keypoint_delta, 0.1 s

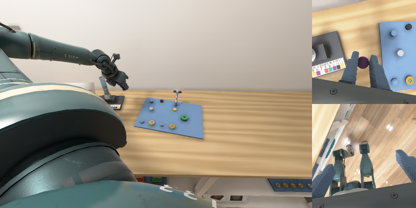R 377 160 19, 0 100 0, 69 0 -72, 110. L -170 391 577, 23 88 41, 87 0 -48, 20. Base. Head 46 42. Camera 555, 0 67 74, 100 0 0

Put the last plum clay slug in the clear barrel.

R500500500 L461465519491500505509500496 B500500500 E500500
